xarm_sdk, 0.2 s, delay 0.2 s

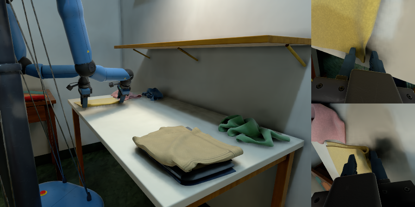R 522 -172 34, 33 48 -81, -47 -66 -58, 31. L 322 -28 29, 16 24 -96, -55 -78 -29, 32. Base. Camera -644 -919 350, 90 37 -25, 38 -92 0
right.set_servo_cartesian([522.1, -172.0, 33.7, -144.3, 0.2, -35.0])
right.set_gripper_position(285)
left.set_servo_cartesian([322.3, -27.9, 29.3, -163.1, 0.6, -35.0])
left.set_gripper_position(287)
base.move(0.0, 0.0, 0.0)

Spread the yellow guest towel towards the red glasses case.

right.set_servo_cartesian([514.4, -182.5, 47.5, -144.3, 0.2, -35.0])
right.set_gripper_position(321)
left.set_servo_cartesian([318.6, -33.2, 45.9, -163.1, 0.5, -35.0])
left.set_gripper_position(323)
base.move(0.0, -0.1, 0.0)
